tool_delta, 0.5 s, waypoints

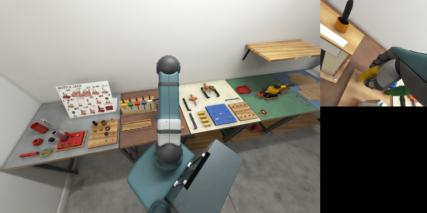R 17 780 666, 0 100 0, 0 0 100, 31, tips 15 24 124, 21 70 126, 4 70 125. Base. Head -46 52. Camera 866, 0 79 62, 100 0 0

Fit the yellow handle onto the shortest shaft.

R500500500500500499488t500505500i500493500m500493500 B500500500 E501500
